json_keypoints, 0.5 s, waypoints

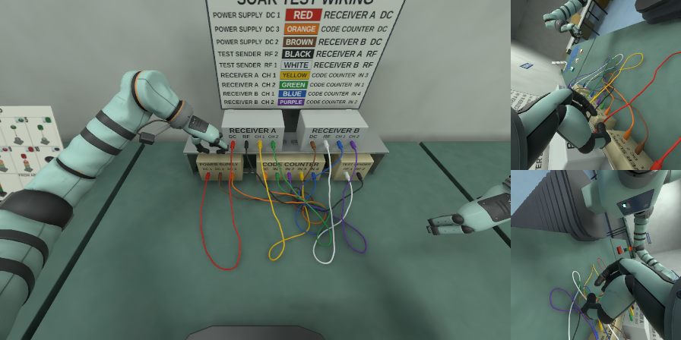R 332 -353 200, 31 12 -94, -34 94 1, 9, tips 15 24 90, 15 55 92, 5 37 62. L 542 110 201, 22 -4 -97, 14 99 -1, 8, tips 16 -24 90, 15 -54 91, 6 -36 57. Base. Head 0 39. Camera 151 -2 554, 68 0 -73, 0 -100 0
{"right": {"points": [294.0, -367.7, 312.5, 336.6, -366.7, 199.4, 326.9, -339.9, 199.6], "thumb": [14.7, 24.5, 90.2], "index": [14.5, 54.6, 91.6], "middle": [5.4, 36.7, 62.1]}, "left": {"points": [514.9, 114.6, 317.5, 544.0, 124.1, 200.6, 539.9, 96.0, 200.8], "thumb": [16.3, -24.4, 90.3], "index": [14.6, -54.2, 91.4], "middle": [5.7, -36.4, 57.2]}, "base": [0.0, 0.0, 0.000], "head": [0.000, 0.681]}

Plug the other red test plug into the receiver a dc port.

{"right": {"points": [294.8, -366.7, 312.6, 337.2, -365.8, 199.5, 327.7, -339.3, 199.7], "thumb": [15.1, 24.8, 90.2], "index": [14.3, 54.3, 91.5], "middle": [5.4, 36.4, 62.1]}, "left": {"points": [427.5, 213.8, 316.2, 462.2, 220.1, 200.6, 455.8, 192.0, 200.7], "thumb": [15.7, -23.9, 90.4], "index": [14.5, -55.0, 91.3], "middle": [5.7, -36.4, 61.6]}}
